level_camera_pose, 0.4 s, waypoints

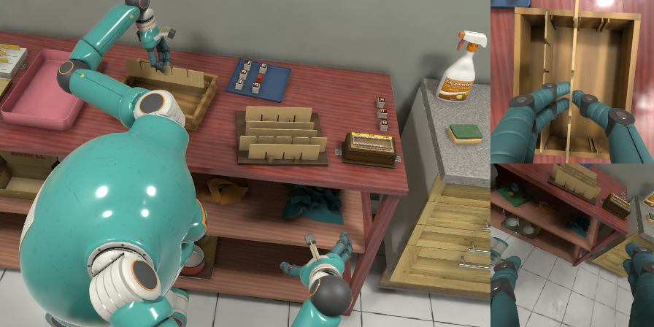R 222 971 679, 5 60 80, 89 -40 24, 126, tips 0 -75 146, 12 74 147, -12 74 147. L -194 1041 1428, 28 96 -4, -26 4 -97, 0, tips 0 7 145, 12 -8 147, -12 -9 146. Base. Camera 1998, 5 72 70, 100 -7 0
R556743420505560580589460524126t500500500i500500500m500500500 L452760607528596496474504403000t500500500i500500500m500500500 B500500500

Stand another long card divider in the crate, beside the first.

R555743420 L451766607529595496475504403000t500489494i500509496m500508496
